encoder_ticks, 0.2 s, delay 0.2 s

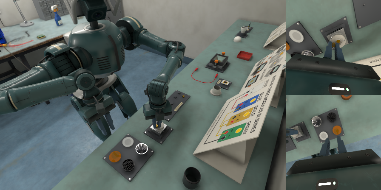R joints 123 75 -112 141 -95 84 72, 353 -271 158, 33 -4 -94, -13 -99 -1, 24. L joints 86 -1 -89 75 -94 89 -143, 451 -85 70, 0 -1 -100, 63 78 0, 10. Torso joints 325. Base. Camera 714 -489 671, -48 58 -66, 79 62 -3
3450,2905,777,3651,963,3004,2872,24,3029,2035,1033,2902,979,3065,426,10,325,0,0,2048

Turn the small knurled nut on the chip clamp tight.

3450,2905,777,3650,963,3004,2872,24,3024,2034,1038,2896,979,3069,688,25,325,0,0,2048
